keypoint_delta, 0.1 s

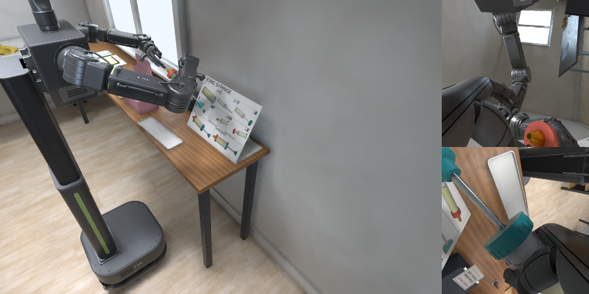R -187 610 1208, 3 56 83, -69 62 -39, 0, tips 14 31 101, 19 48 104, 3 37 101, -11 42 101, -23 53 90. L -292 509 1231, 70 56 -44, 9 54 84, 65, tips 12 0 104, 20 -78 105, 5 -78 105, -9 -33 56, -18 -33 50. Base. Camera 1725, 0 64 77, 100 0 0

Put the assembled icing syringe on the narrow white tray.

R499499500501501499501501499t501521492i499492497m500499499r500500500l501499500 L495495502467524477535474524t500500500i500500500m500501500r500500500l500500500 B500500500
